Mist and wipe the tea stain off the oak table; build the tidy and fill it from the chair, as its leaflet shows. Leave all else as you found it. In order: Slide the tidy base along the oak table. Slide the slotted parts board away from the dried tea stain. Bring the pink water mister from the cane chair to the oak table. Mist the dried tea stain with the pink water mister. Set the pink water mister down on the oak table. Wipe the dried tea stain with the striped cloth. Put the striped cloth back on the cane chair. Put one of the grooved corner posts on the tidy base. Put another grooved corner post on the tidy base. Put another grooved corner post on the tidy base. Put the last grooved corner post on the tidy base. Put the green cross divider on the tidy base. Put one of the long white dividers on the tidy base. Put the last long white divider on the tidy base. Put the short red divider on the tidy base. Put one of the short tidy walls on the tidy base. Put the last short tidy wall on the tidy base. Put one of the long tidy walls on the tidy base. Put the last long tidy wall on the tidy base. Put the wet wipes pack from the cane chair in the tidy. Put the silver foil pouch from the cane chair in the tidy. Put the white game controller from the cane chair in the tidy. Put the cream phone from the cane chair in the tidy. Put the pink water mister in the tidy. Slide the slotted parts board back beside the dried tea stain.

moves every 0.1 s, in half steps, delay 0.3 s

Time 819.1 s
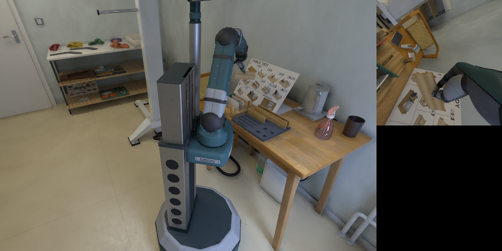C535 R590622587548587512483496598000t515540624i516556626m506545562e542549474

R405538549500482500500
R405536547500482502500
R403536545500484502500
R408534543502484500500
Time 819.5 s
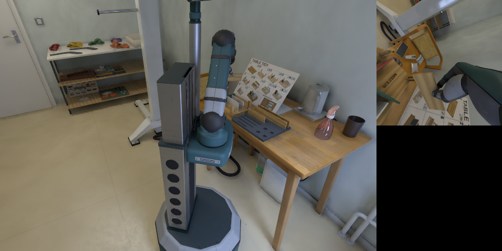C535 R570631600546587519469496595000t515540624i516556626m506545562e538553484

R440522527502490500500
R474508510
R494500500
hold
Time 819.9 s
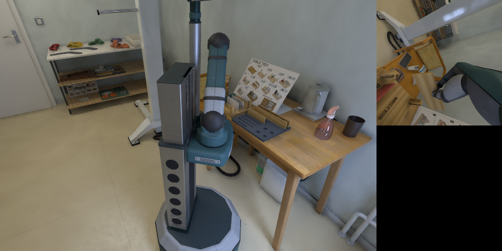C535 R554638608544587523459496591000t515540624i516556626m506545562e535556490

hold
hold
R500528490508490488500
R500554484514482478500
R500554486514486482500
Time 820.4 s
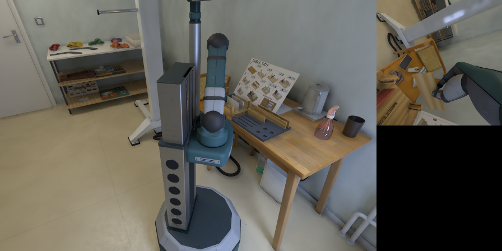C535 R552638608543587524459495591000t515540624i516556626m506545562e534557491

R500536492508492490500
R500518496
hold
hold
